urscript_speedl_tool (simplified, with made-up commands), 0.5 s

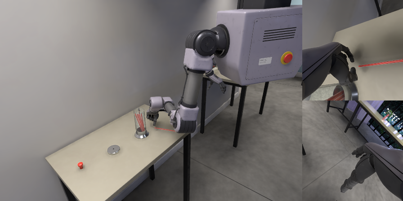R 465 629 1373, -2 100 6, 93 4 -38, 96, tips 15 -12 123, 26 105 124, 5 106 125, -16 106 122, -40 102 103. L -35 727 1090, -15 98 -12, 8 -11 -99, 7, tips 15 -31 108, 22 -62 110, 5 -43 74, -11 -40 66, -27 -38 60. Base. Camera 763, -3 45 89, 100 8 0

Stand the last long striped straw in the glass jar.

right: speedl(in_tool([0.000, 0.000, 0.000, 0.00, 0.00, 0.00]), a=5)
right: rq_move(0)
right: set_thumb([0.000, 0.000, 0.000])
right: set_index([0.000, 0.000, 0.000])
right: set_middle([0.000, 0.000, 0.000])
right: set_ring([0.000, 0.000, 0.000])
right: set_little([0.000, 0.000, 0.000])
left: speedl(in_tool([0.000, -0.001, 0.006, -0.01, 0.04, 0.02]), a=5)
left: rq_move(238)
left: set_thumb([0.000, 0.000, 0.000])
left: set_index([0.000, 0.000, 0.000])
left: set_middle([0.000, 0.000, 0.000])
left: set_ring([0.000, 0.000, 0.000])
left: set_little([0.000, 0.000, 0.000])
set_base([0.000, 0.000, 0.000])
